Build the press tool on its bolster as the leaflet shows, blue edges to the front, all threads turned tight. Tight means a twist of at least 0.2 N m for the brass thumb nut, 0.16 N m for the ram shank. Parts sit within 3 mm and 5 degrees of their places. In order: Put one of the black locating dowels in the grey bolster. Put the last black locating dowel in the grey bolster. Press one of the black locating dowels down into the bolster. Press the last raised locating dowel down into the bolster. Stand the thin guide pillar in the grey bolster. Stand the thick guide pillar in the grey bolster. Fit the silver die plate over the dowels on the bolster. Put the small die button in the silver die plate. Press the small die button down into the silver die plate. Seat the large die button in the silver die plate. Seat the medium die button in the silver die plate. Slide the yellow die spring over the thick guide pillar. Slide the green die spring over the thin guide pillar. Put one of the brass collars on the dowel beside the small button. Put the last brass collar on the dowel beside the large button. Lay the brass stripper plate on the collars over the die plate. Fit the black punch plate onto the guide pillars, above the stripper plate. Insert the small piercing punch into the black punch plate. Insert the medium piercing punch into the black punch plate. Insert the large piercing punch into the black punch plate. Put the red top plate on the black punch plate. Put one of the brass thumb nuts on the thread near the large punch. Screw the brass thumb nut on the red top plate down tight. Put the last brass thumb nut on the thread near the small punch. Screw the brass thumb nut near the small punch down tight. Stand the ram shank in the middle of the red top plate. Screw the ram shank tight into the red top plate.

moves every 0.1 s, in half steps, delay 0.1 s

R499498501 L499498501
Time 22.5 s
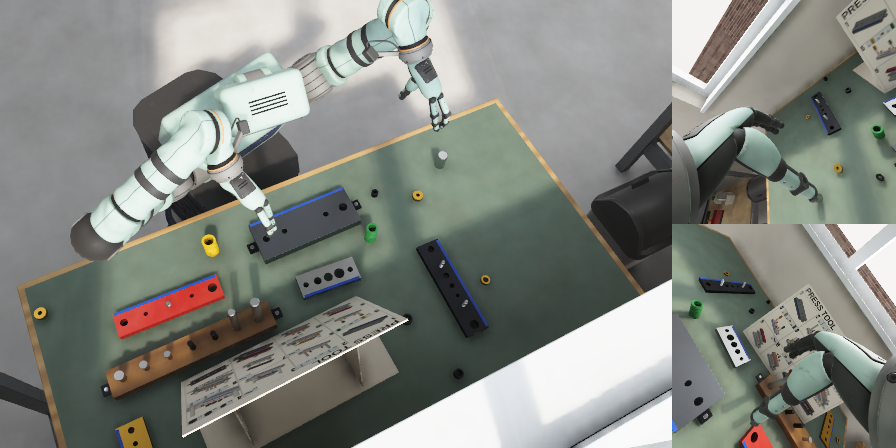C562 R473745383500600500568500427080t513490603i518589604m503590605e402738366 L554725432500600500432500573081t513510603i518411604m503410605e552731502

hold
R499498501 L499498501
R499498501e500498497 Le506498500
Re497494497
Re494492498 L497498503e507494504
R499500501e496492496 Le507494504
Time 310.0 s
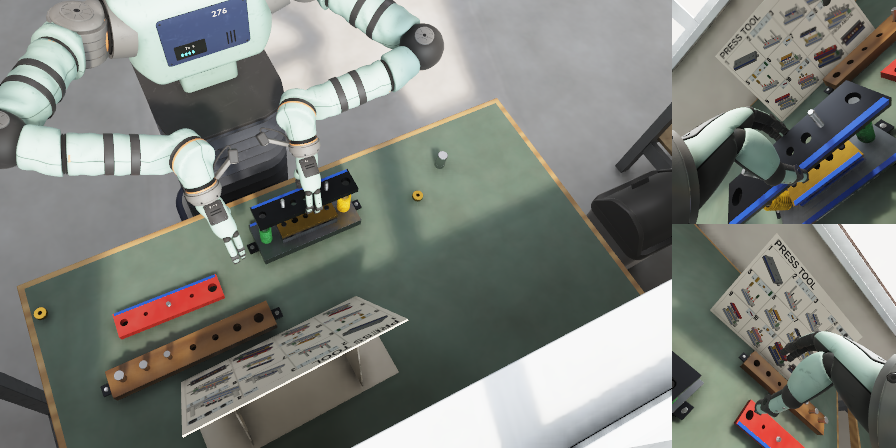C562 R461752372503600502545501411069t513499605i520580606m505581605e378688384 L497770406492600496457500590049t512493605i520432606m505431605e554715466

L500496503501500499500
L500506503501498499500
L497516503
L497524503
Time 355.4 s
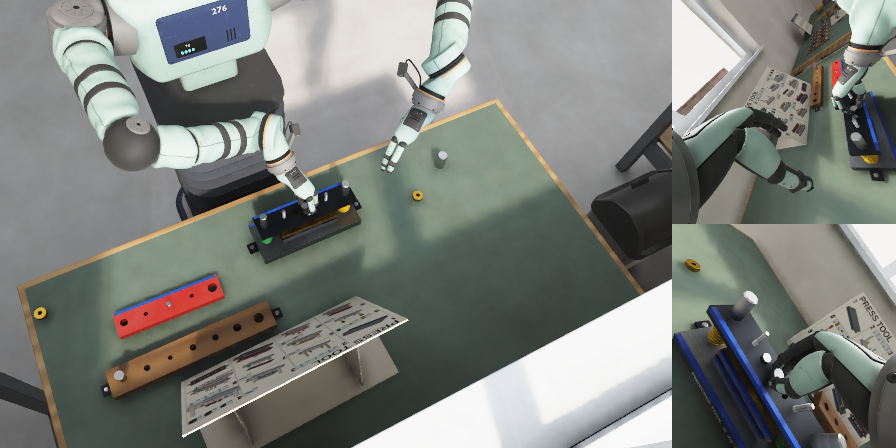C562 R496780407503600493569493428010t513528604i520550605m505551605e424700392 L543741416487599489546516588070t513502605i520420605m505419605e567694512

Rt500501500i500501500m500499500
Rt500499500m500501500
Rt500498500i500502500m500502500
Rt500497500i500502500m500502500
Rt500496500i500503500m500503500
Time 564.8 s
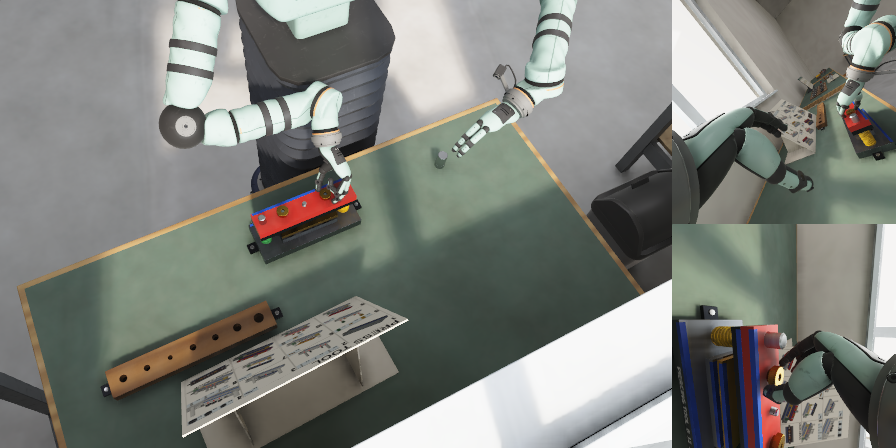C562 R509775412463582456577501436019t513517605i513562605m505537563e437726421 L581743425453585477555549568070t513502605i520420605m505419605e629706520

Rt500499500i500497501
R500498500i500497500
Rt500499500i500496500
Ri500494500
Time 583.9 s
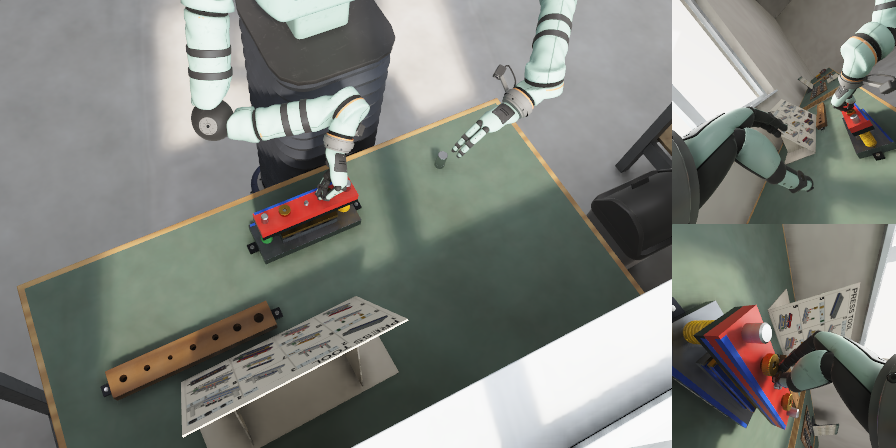C562 R505774410446582481533500406000t511536604i514544605m505537559e447746440 L580743425453585477555549568070t513502605i520420605m505419605e629706520

hold
Rm500500498
Ri501494498
hold
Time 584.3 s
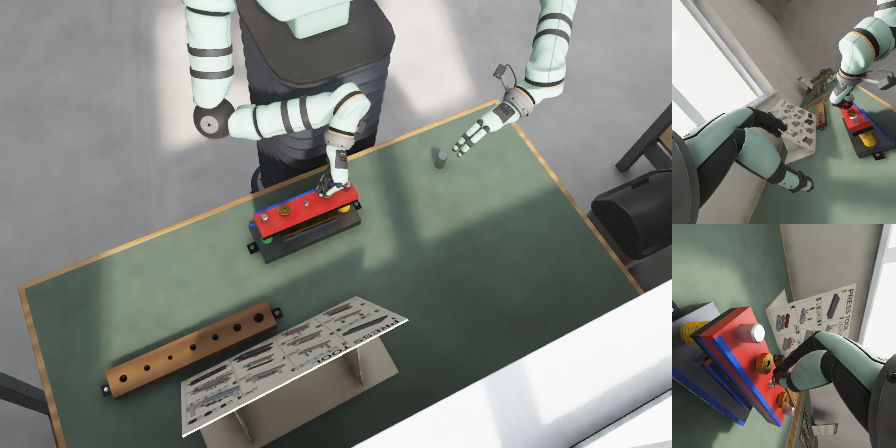C562 R505772411446582481533500406000t511535604i514543606m505537556e447747441 L581743425453585476555549568070t513502605i520420605m505419605e629706520

hold
Rt502504499i500495498
R497496503m500500501
Rt502503499i501496499
R499496501i501496499e505506507
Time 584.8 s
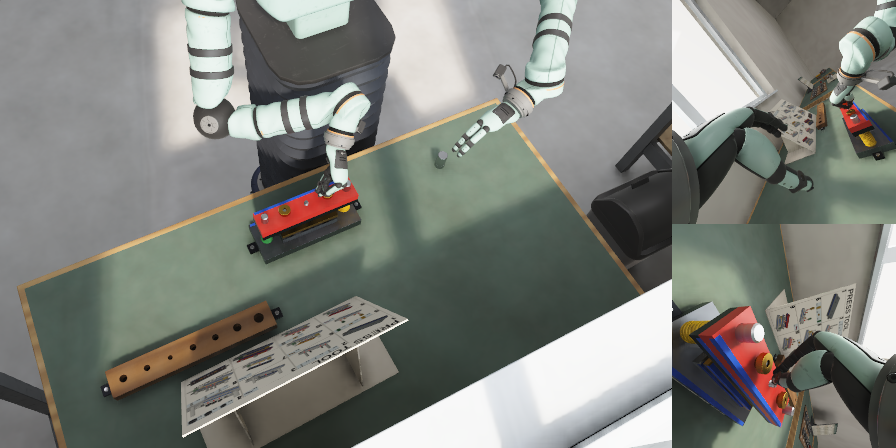C562 R505772411446582481533500406000t511535604i514543605m505537556e447747441 L581743425453585476555549568070t513502605i520420605m505419605e629706520

Rm500500501e505504507
hold
hold
hold
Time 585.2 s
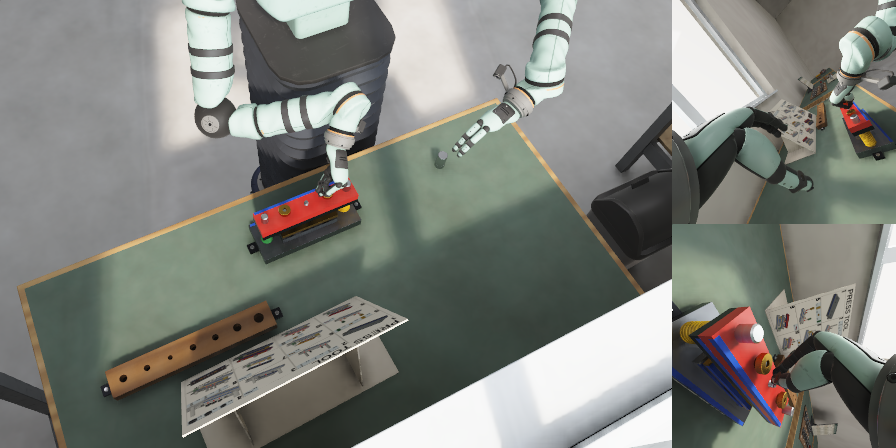C562 R505771411446582481533500406000t511534604i515543605m505537557e448748443 L581743425453585476555549568070t513502605i520420605m505419605e629706520

hold
Ri501497499
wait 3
Rt501503498i500498499m500500501
Rt501502499i500499500
Rt501495500i499507501m500500502
Rt501485500i499519502m500500504
Rt501480500i498524501m500500504
Ri498520499
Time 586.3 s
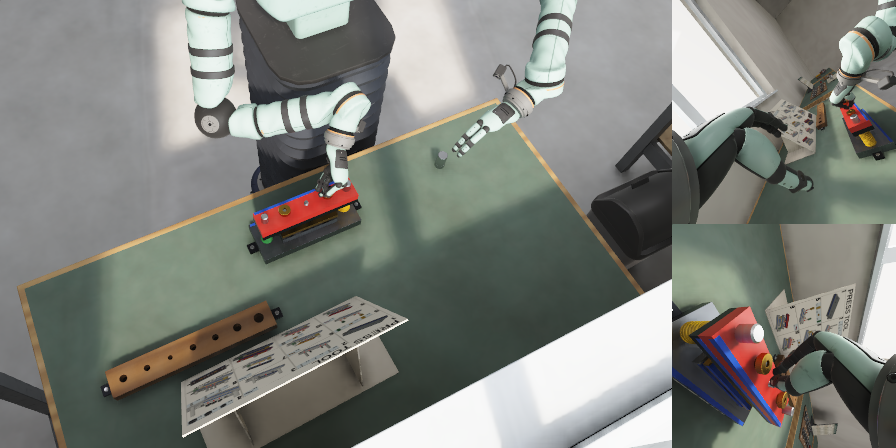C562 R505771411446582481533500406000t512529604i515546606m505537559e448748443 L581743425453585476555549568070t513502605i520420605m505419605e629706520

hold
Rt500497500
Ri500501500
R496496502
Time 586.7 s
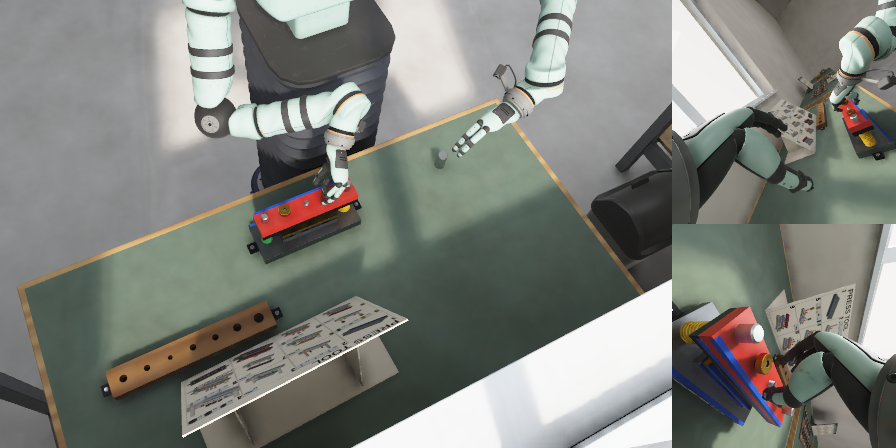C562 R505771411446582481533500406024t512513604i513565606m505537562e448748443 L581743425453585476555549568070t513502605i520420605m505419605e629706520

R496494502i500499500
R497492500t501501500
hold
Rt500501500
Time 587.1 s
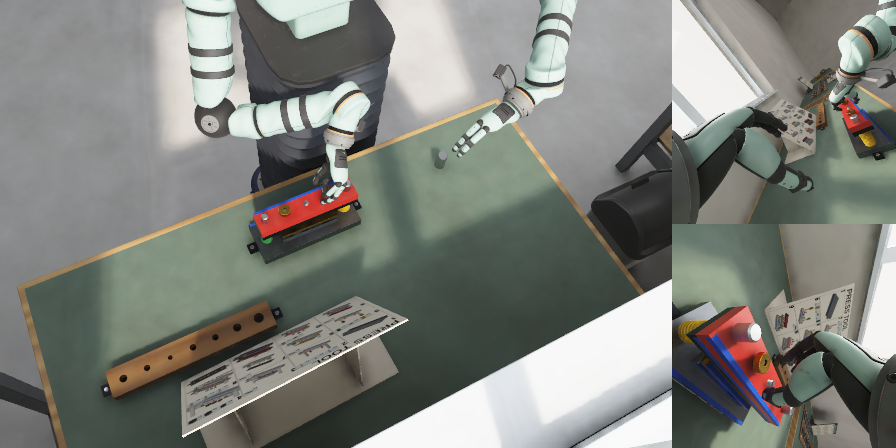C562 R505771411446582481533500406025t513513604i513565606m505537562e448748443 L581743425453585476555549568070t513502605i520420605m505419605e629706520

R497498503499500501500
hold
hold
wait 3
R497482500500500494500e501506511
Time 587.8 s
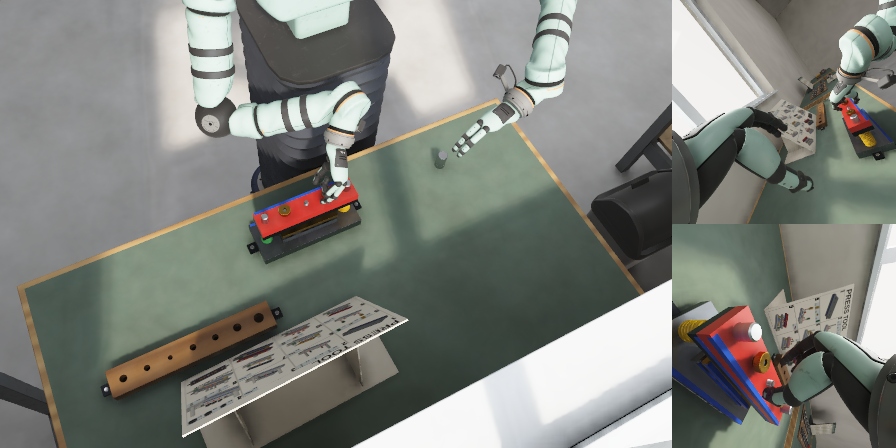C562 R505771411446582481533500406024t512514604i513565606m505537562e448748443 L581743425453585476555549568070t513502605i520420605m505419605e629706520

R500466497502498489500e500508516
R508458488506494478500
R520454475509492465500
R534458455516492455500
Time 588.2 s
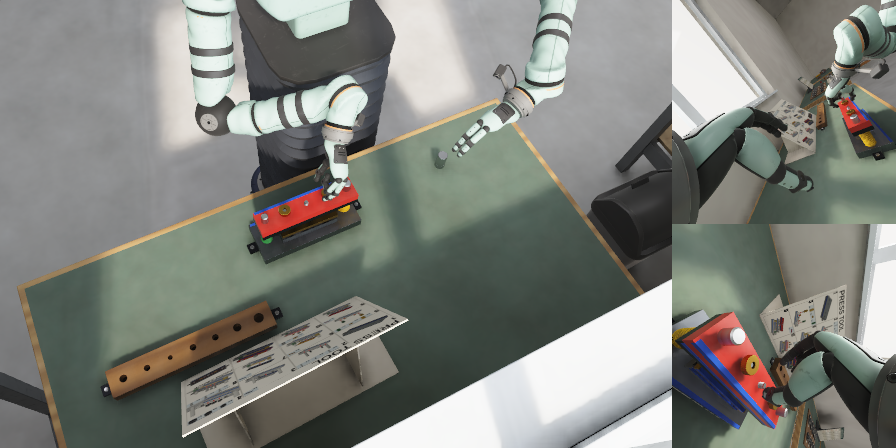C562 R506765410454587482535499406024t512514604i513565606m505537562e447748444 L581743425453585476555549568070t513502605i520420605m505419605e629706520

R546466442521490452500
R546472445520490456500
R538476454517492462500e482462460
R525482469513494474500
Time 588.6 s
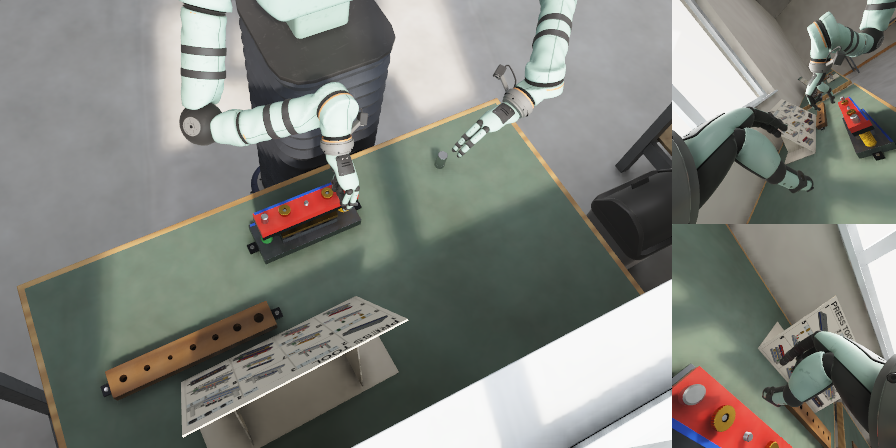C562 R517758399486599493541499409024t512514604i513565606m505537562e443738431 L581743425453585477555549568070t513502605i520420605m505419605e629706520

R513488482509496484500
R505492494
hold
hold
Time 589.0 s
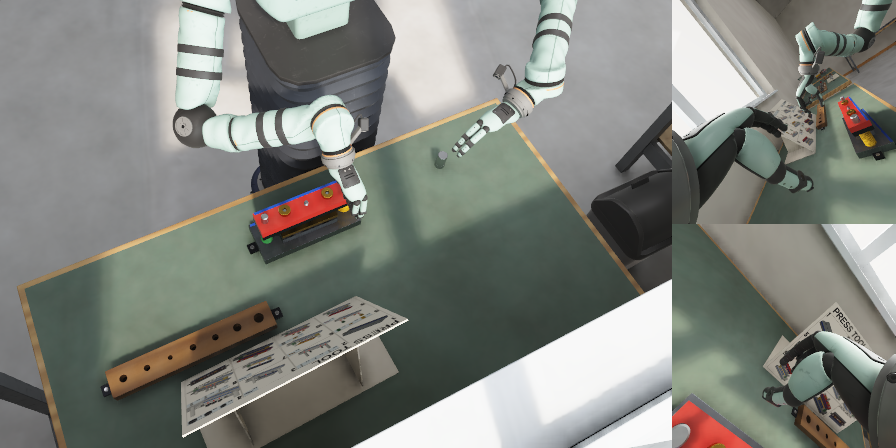C562 R521756394500600500544500410024t512514604i513565606m505537562e441735427 L581743425453585476555549568070t513502605i520420605m505419605e629706520

hold
B499504500
B495514500
B489528500
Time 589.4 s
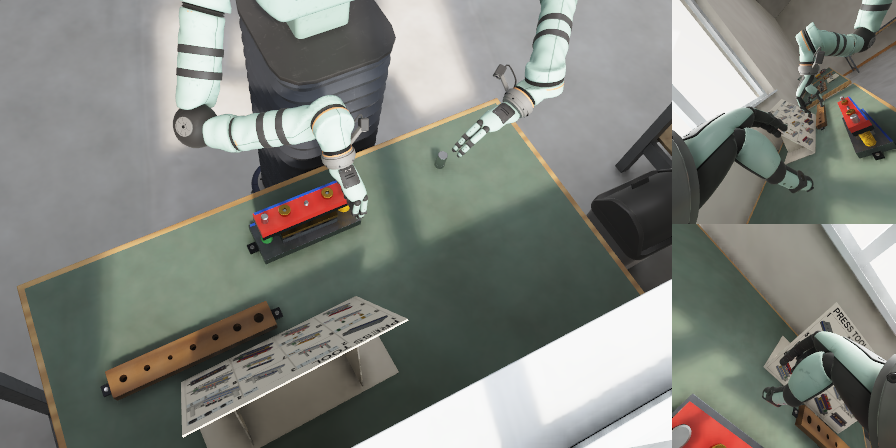C562 R522756394500600500544500410024t512514604i513565606m505537562e441735428 L581743425453585477555549568070t513502605i520420605m505419605e629706520

B485540500
B482548500
B481551500
R503496503500500500500 B483547500
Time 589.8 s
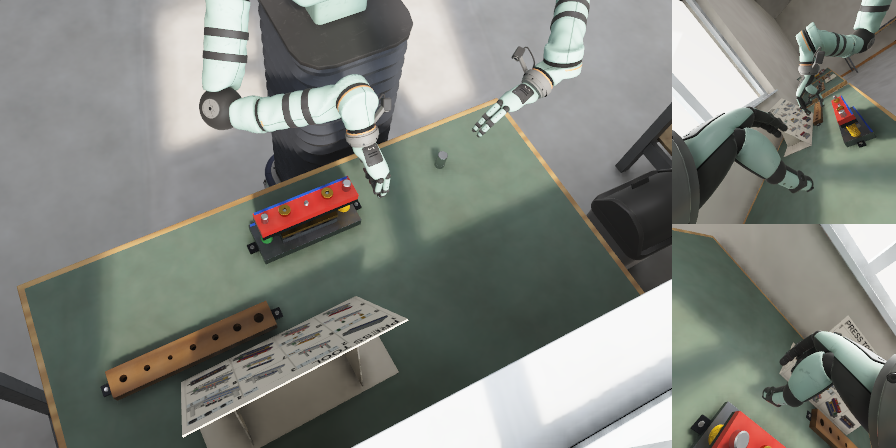C562 R536756410500600500544500410024t512514604i513565606m505537562e454735441 L595743441453585476555549568070t513502605i520420605m505419605e642706534

B486539500
R487504488 B490527499
B495513499
hold
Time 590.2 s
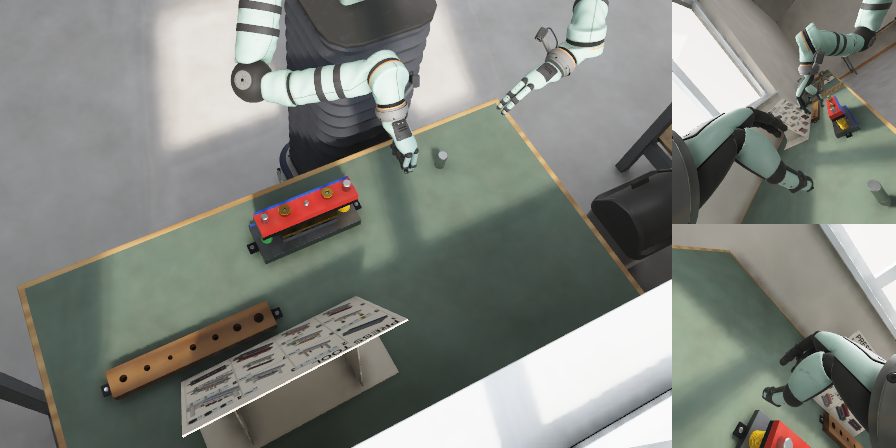C562 R548755422499600499544500410024t512514604i513565606m505537562e466735454 L607743453452585476555550567070t513502605i520420605m505419605e654706546

hold
hold
hold
hold
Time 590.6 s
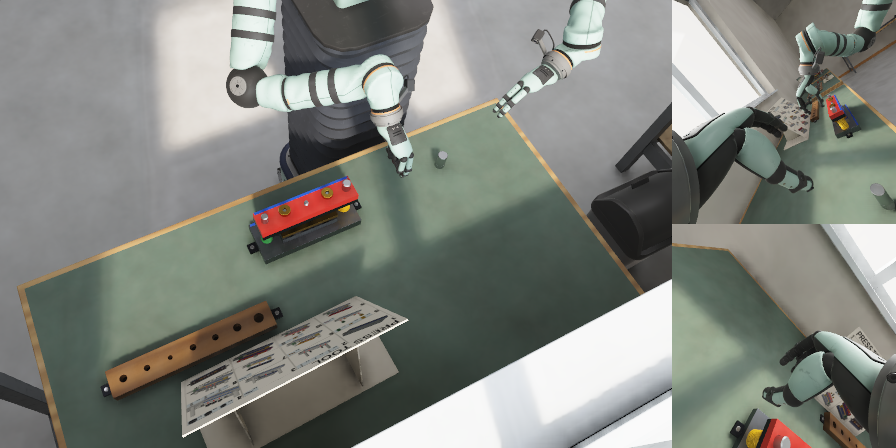C562 R546756420500600500544500410024t512514604i513565606m505537562e466735455 L605743451453585477555549568070t513502605i520420605m505419605e655706546

hold
hold
hold
hold
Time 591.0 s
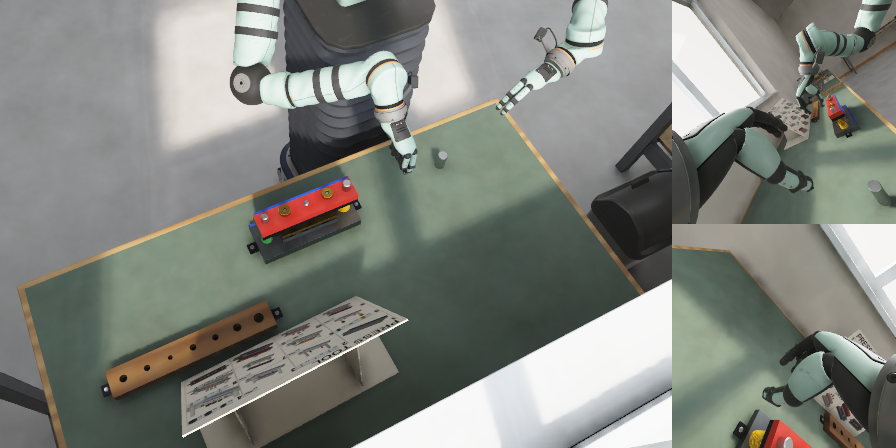C562 R547756422500600500544500410024t512514604i513565606m505537562e467735455 L607743453453585476555549567070t513502605i520420605m505419605e655706547

R508506509500486500500
R523516525500470500500
R542528543500448500500
R560538556500428500500
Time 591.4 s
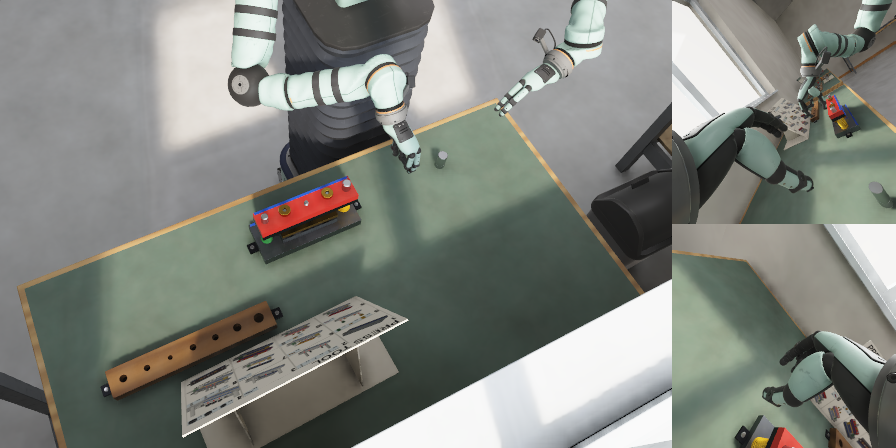C562 R551759425499600500558500419024t512514604i513565606m505537562e466735455 L606743452453585477555549568070t513502605i520420605m505419605e655706547

R566544561501420499500
R568546562500418497500
R568546562500416497500
R568546562501416499500
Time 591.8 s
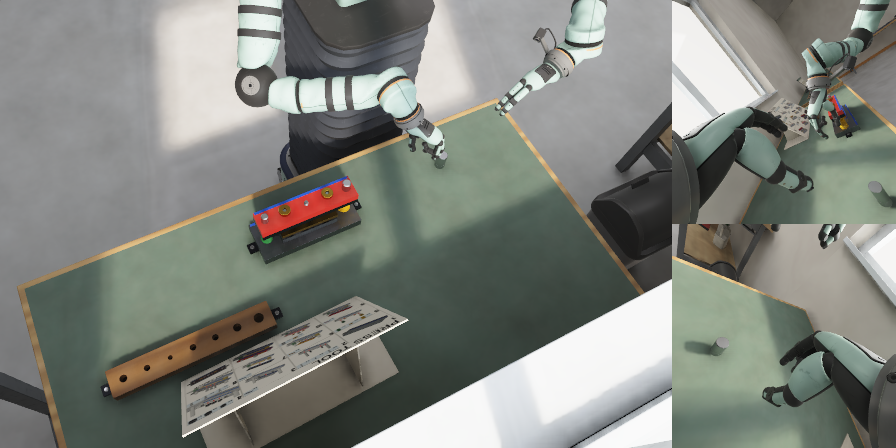C562 R566770438499600499594500467024t512514604i513565606m505537562e470734453 L606743452453585477555549568070t513502605i520420605m505419605e655706547

R565546560501420499500
R559546554501424499500e574496501
R542548540501434499500e566502510
R524550524501446499500
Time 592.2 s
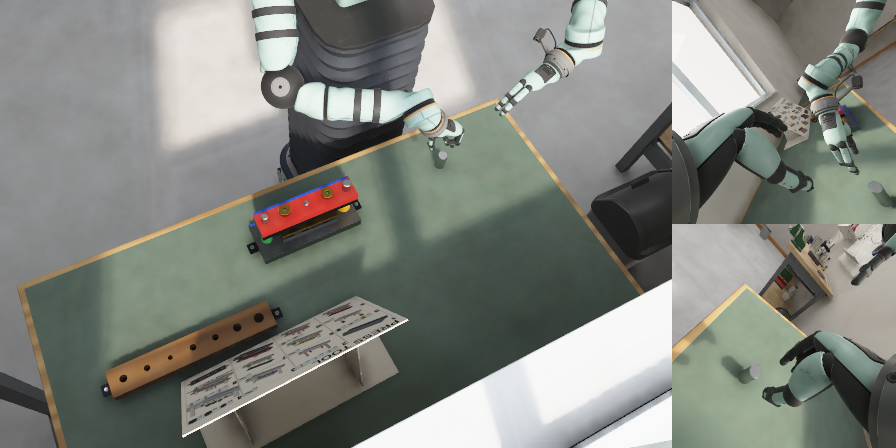C562 R580781450500600500597501526024t512514604i513565606m505537562e484732452 L606743452453585477555549568070t513502605i520420605m505419605e655706547

R508540512501468499500
R499526504
R496512502499498499500
hold
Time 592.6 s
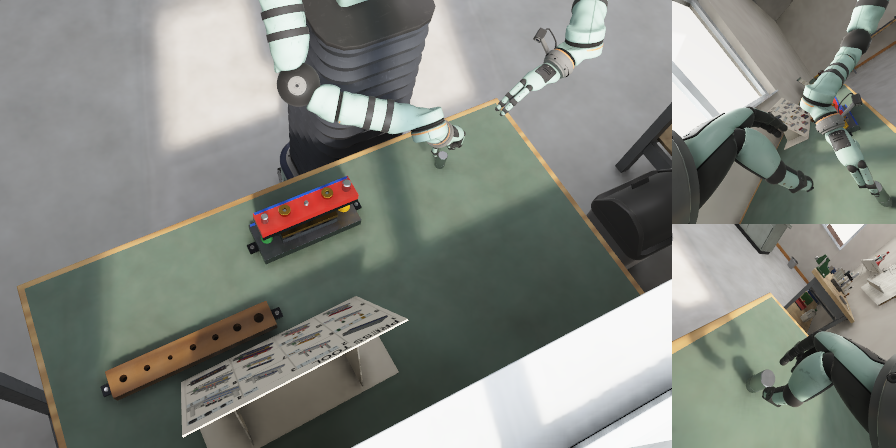C562 R582789453500600501590500544024t512514604i513565606m505537562e491734454 L606743452453585477555549568070t513502605i520420605m505419605e655706547

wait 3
R497498500
hold
hold
R500506503
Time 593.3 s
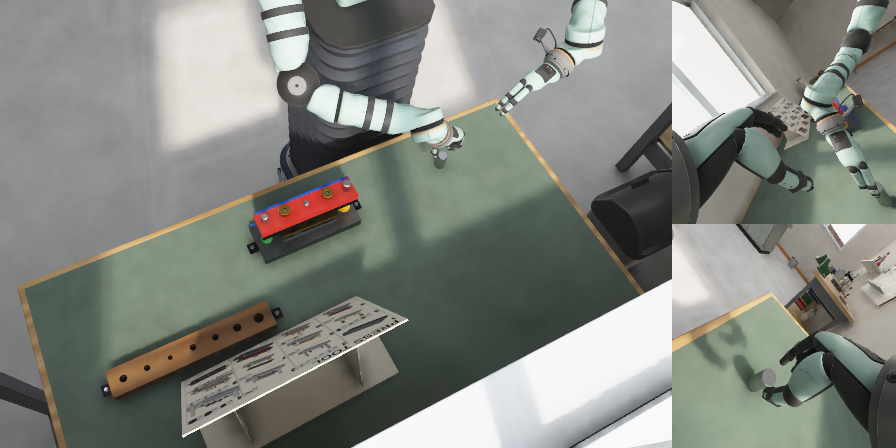C562 R582790452500600500590500544024t512514604i513565606m505537562e491734455 L606743452453585477555549568070t513502605i520420605m505419605e655706547

R502516504
R502526504
R499530501
R499524501
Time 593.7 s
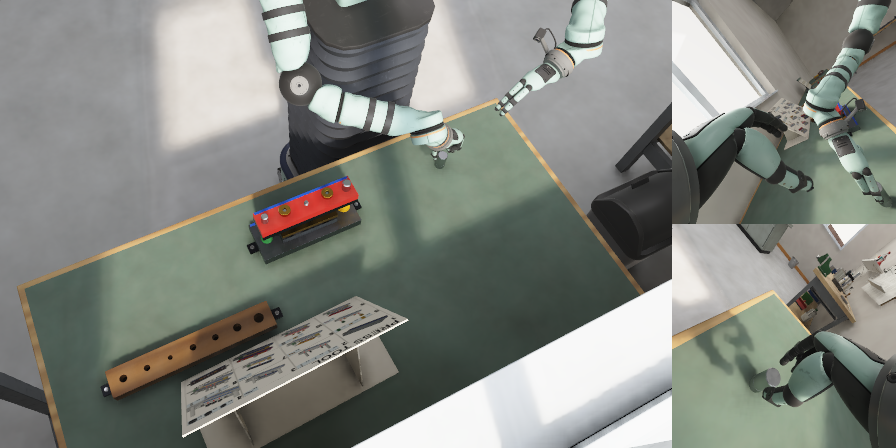C562 R582794453500600500590500544024t512514604i513565606m505537562e493735456 L606743452453585477555549568070t513502605i520420605m505419605e655706547

R499516501
R497506500
hold
hold
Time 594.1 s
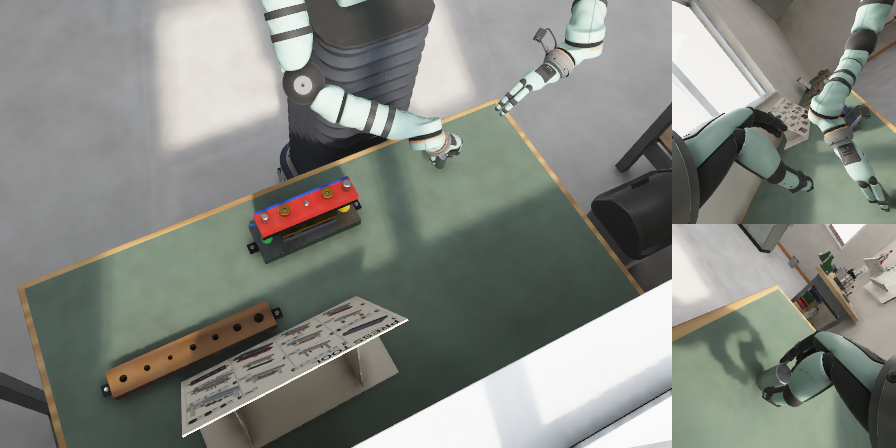C562 R583798453500600500590500544024t512514604i513565606m505537562e494736458 L606743452453585477555549568070t513502605i520420605m505419605e655706547

Rt500505500i500495500
hold
Ri500494500
Rt500504500i500494500
Rt500504500i500494500
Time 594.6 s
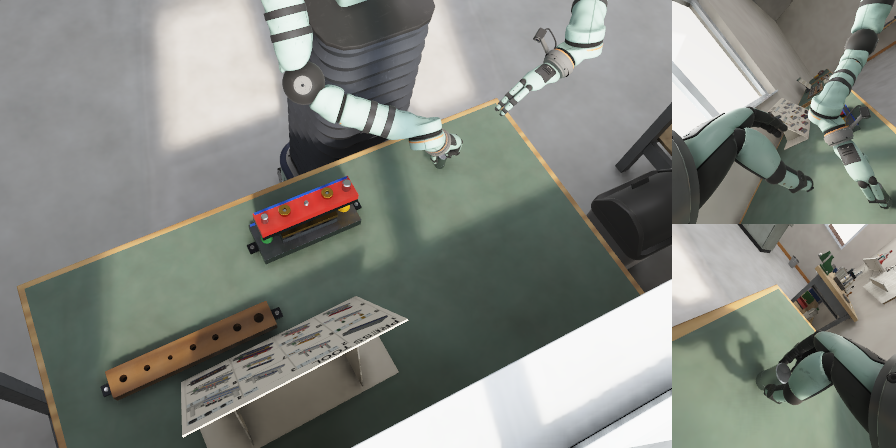C562 R583798453500600500590500544017t513518604i513560606m505537562e494736458 L606743452453585477555549568070t513502605i520420605m505419605e655706547

Rt500504500i500494500
Rt500499500i500494500
Rt500502499i500496499
Rt501509498i501491497m500500499
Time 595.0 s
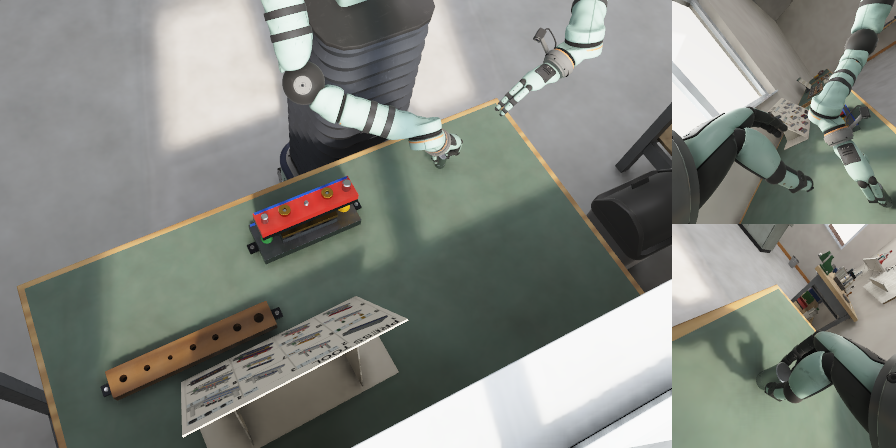C562 R583798453500600500590500544013t512519605i513554606m505537562e494736458 L606743452453585477555549568070t513502605i520420605m505419605e655706547

Rt501517496i502487495m500500497
Rt502518495i503485494
Rt502518495m500500497
Rm500500497
